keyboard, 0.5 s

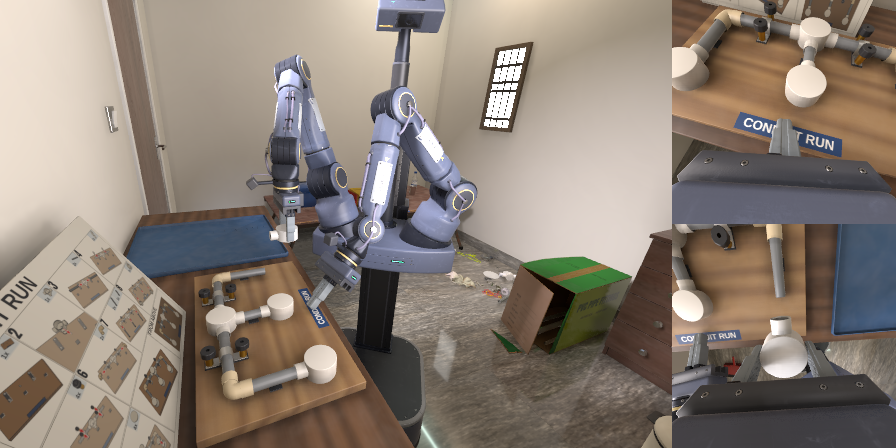R -124 335 782, 0 100 0, -40 0 92, 59. L -37 442 607, -57 72 -39, -57 -1 82, 0. Base. Camera 478, 1 36 93, 100 -4 0

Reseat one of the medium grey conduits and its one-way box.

R> a7 f54 s4 x10
